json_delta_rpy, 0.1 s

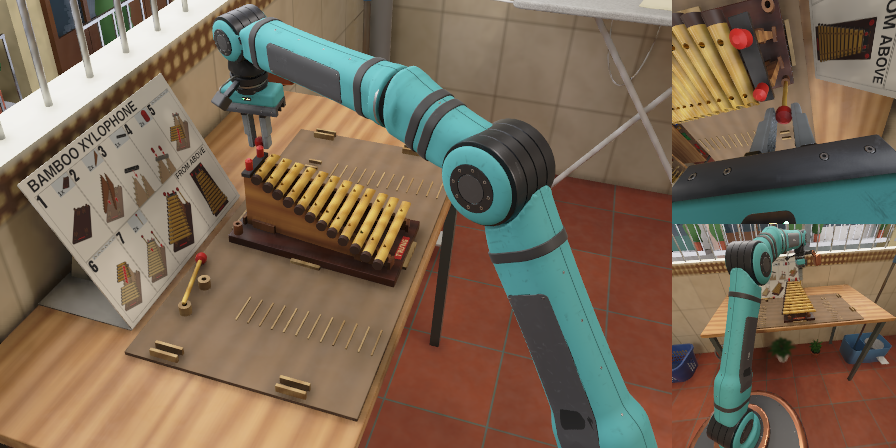R 735 -561 945, -6 -6 -100, 98 -21 -5, 20. Camera 432 609 1646, 10 -79 -60, -99 -13 0

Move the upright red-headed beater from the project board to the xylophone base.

{"arm": {"grip": 0.28}}
